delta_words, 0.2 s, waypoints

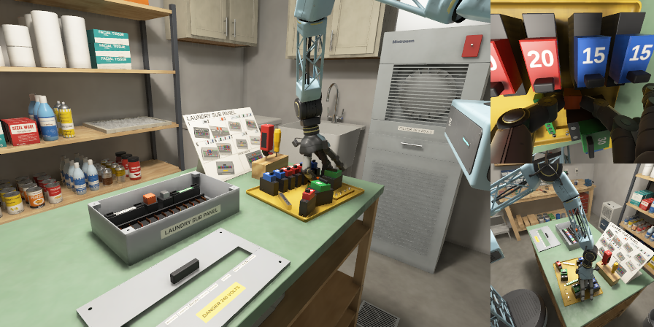R 292 383 1023, 22 97 -6, 80 -14 58, 20, tips 0 -22 175, 30 113 167, 0 21 177, -30 112 167. Camera 424, 0 31 95, 100 -1 0

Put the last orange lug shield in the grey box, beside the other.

R up 25 close 15t500531485i500492505m500453472r500492505
